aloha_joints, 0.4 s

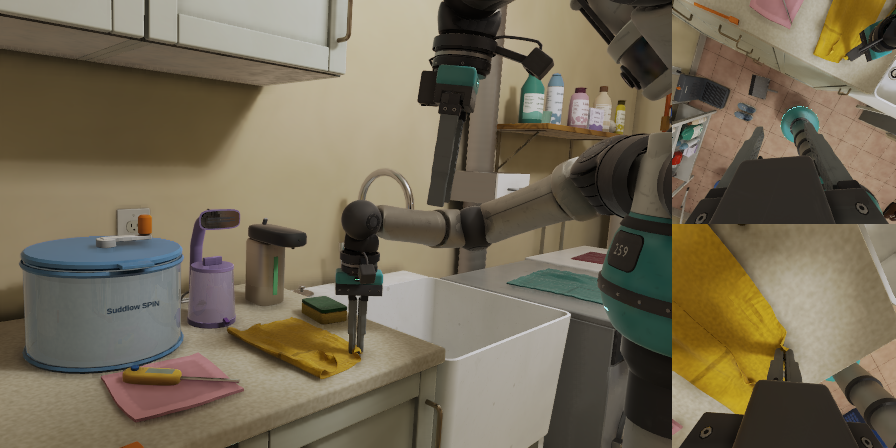R joints 47 52 -51 101 66 -98 125, 400 -248 14, -1 0 -100, -100 -6 1, 2. L joints 126 30 -90 110 -59 94 -113, 312 35 312, 9 -2 -100, -25 -97 -1, 59. Torso joints 296. Camera 402 639 352, 5 -99 -13, -100 -5 4
[2.204, 0.521, -1.571, 1.927, -1.030, 1.639, -1.968, 0.74, 0.824, 0.901, -0.882, 1.759, 1.153, -1.713, 2.179, 0.03, 0.296]

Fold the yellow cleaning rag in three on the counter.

[2.205, 0.521, -1.571, 1.924, -1.029, 1.640, -1.969, 0.74, 1.068, 0.728, -1.025, 1.400, 1.275, -1.889, 2.048, 0.00, 0.296]
